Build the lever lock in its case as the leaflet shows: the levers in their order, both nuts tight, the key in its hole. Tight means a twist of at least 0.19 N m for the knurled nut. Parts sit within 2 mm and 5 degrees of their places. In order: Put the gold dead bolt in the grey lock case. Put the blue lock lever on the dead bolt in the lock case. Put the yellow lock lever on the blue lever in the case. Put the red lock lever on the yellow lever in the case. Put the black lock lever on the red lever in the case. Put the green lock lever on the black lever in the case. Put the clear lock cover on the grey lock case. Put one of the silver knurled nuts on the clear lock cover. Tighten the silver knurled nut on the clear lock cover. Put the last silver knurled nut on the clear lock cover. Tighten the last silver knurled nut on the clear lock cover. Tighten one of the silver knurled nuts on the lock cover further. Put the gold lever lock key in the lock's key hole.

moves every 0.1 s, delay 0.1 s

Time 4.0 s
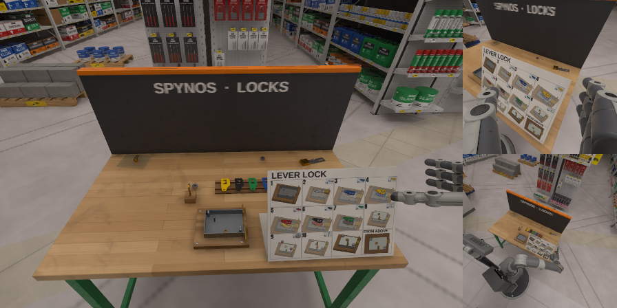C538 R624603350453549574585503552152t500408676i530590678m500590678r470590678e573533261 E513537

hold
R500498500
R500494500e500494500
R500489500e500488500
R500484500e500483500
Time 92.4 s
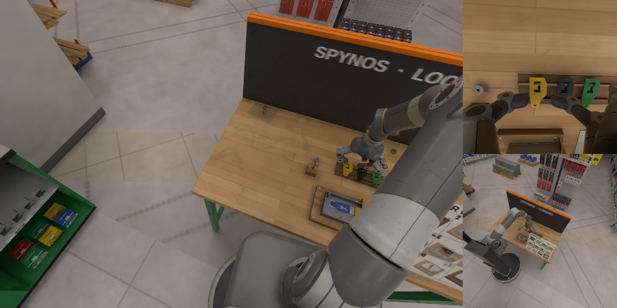C558 R633708367503600499591496460037t500468658i530624657m500529660r470625657e600565310 E517558

R500507500
R499511500500499500500m500501500
R499514500
R499514500500499500500
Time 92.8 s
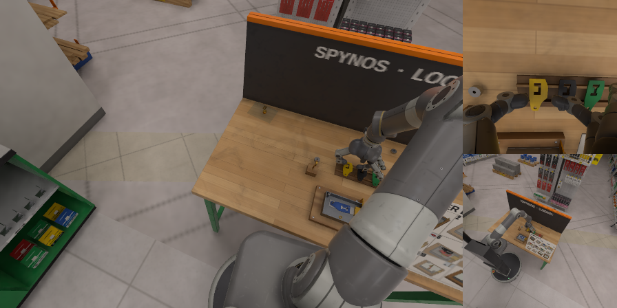C558 R633713367503600499592496460040t500468658i530625657m500531660r470625657e601568312 E517558

R500511501
R500507501
R499504500
hold
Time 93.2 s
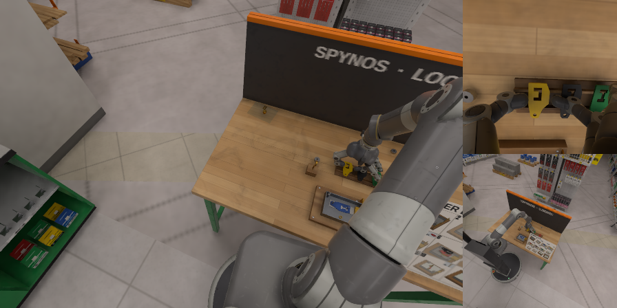C558 R633716367503600499592497461040t500468658i530624657m500531660r470625657e601570313 E517558

R500500500
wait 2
Rt500506500m500495500
hold
Rm500495500
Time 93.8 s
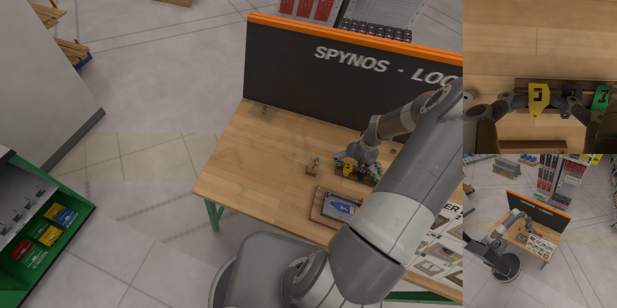C558 R633716367503600499592497461033t500471658i530625657m500527660r470625657e601570313 E517558

Rt500503500m500495500
Rt500499499m500498499r500499501
Rt500501498i500494505m500495497r500496504
Ri500493506r500493506
Rt500503499i500492506m500495498r500491507
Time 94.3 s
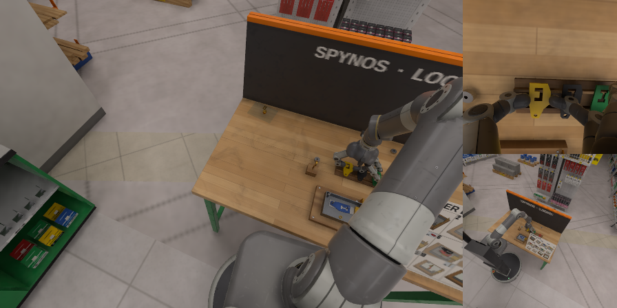C558 R633716367503600499592497461031t500471658i530622659m500526660r470623659e601570313 E517558

Ri500492506r500492506
Ri500492506r500494504
R499500500i500492505r500496503
R499499500500500501500i500492505
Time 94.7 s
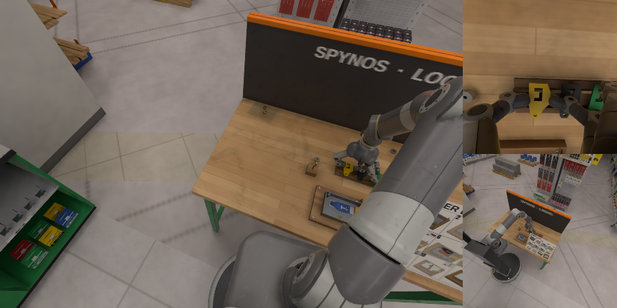C558 R633716367504600499592495461031t500471658i530614666m500525660r470613666e600570314 E517558

R498495499i500492505
R498488497501502501500i500493504r500499500
R497479493503506500500i500493504
R495472487505512498500i500494503
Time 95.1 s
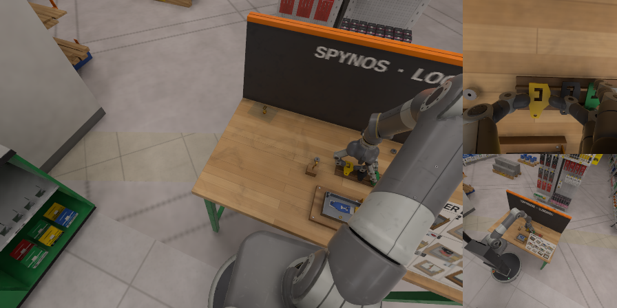C558 R632712366504600499591496459031t500471658i530605671m500525660r470607671e599565311 E517558

R491470478508519497500
R487470469511526497500
R484473463513532497500
R482478460513535498500
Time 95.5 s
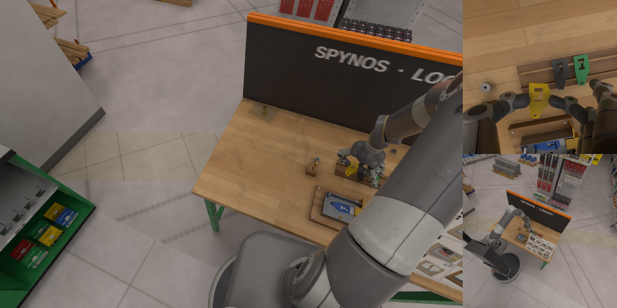C558 R628699356511599511572500431031t500471658i530600673m500525660r470605672e588547301 E517558

R481486459511536501500
R482494459506537503500
R483503460501538505500
R482510461496538507500
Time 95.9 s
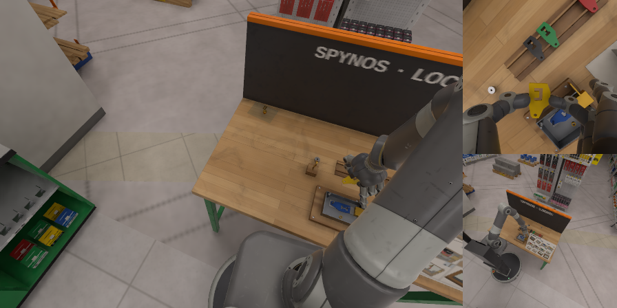C558 R620694338517597517524512404031t500471658i530600673m500525660r470605672e577538295 E517558

R483516464493535507500e483506520
R486519469492530505500e486511525
R489518477493523503500e490513524
R492515484494516501500e494512519
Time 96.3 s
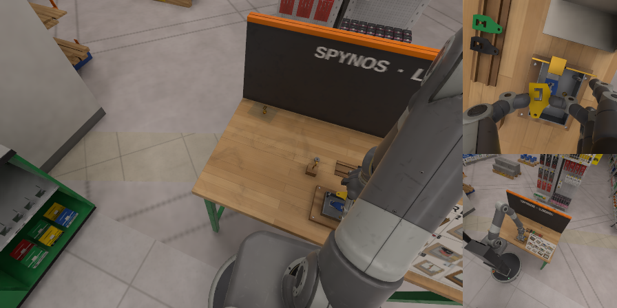C558 R613701323513599500473504404031t500471658i530600673m500525660r470605672e572542304 E517558

R496512490496509501500e497510514
R499508496e500507509
R500504499499501500500e501503504
Re501501501
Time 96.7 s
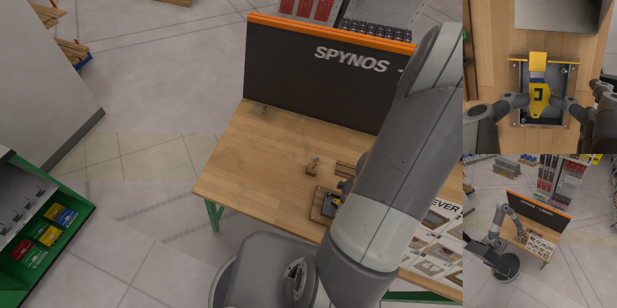C558 R612706319512599495462499408031t500471658i530600673m500525660r470605672e572545308 E517558

hold
hold
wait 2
R500501501501499500500
R500502501
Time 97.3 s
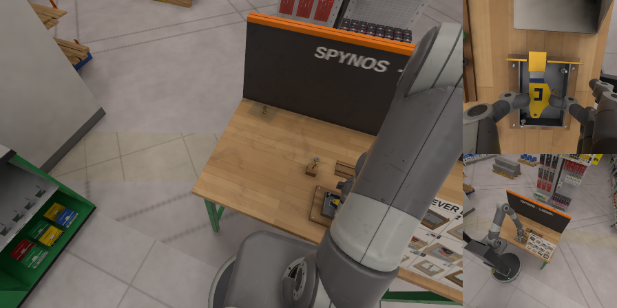C558 R612706319512599494461499408031t500471658i530600673m500525660r470605672e572545307 E517558

R500503500501500500500
R500504501502500499500
R500504501
R500505500
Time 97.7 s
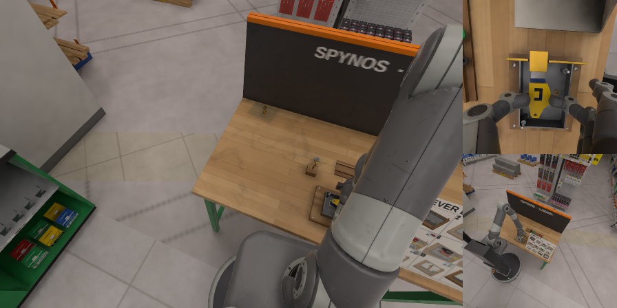C558 R612707320513599497462502408031t500471658i530600673m500525660r470605672e574546308 E517558

R500504500
R500502500
R500501500
hold
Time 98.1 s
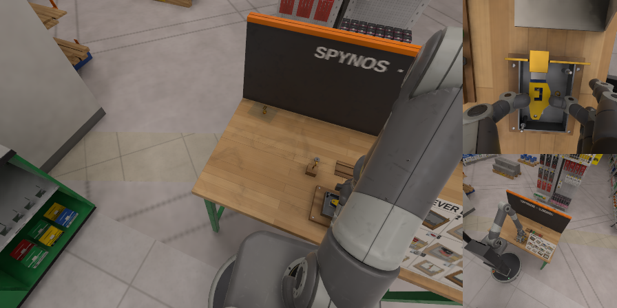C558 R612709320513599497462502408031t500471658i530600673m500525660r470605672e575547308 E517558

hold
hold
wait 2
R500499499
R501500499
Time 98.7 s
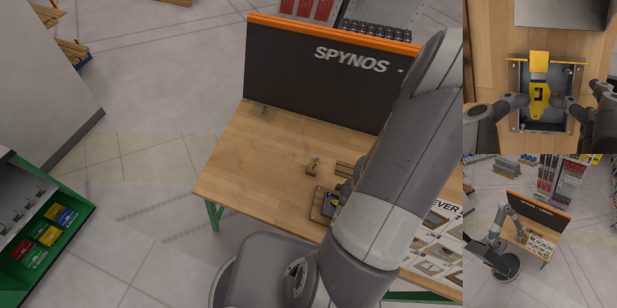C558 R612709319513599497462502408031t500471658i530600673m500526660r470605672e575546308 E517558

hold
R500501500
R500501500
hold
